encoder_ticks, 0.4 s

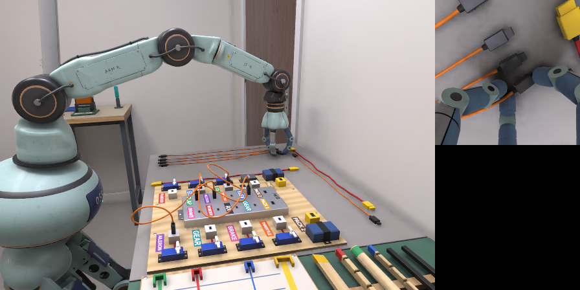R joints -8 58 49 -1 64 68, 655 92 15, 1 0 -100, 50 -87 1, 22, tips 0 -10 147, 33 19 147, -8 5 147. Torso joints 270. Base. Camera 302 -831 367, 15 94 -31, 98 -17 -4
1959,2711,2604,2032,2781,2826,22,0,-10,147,33,19,147,-8,5,147,270,0,0,2048

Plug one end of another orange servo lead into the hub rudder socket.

1959,2713,2602,2032,2782,2826,13,0,-8,147,31,18,147,0,0,145,270,0,0,2048
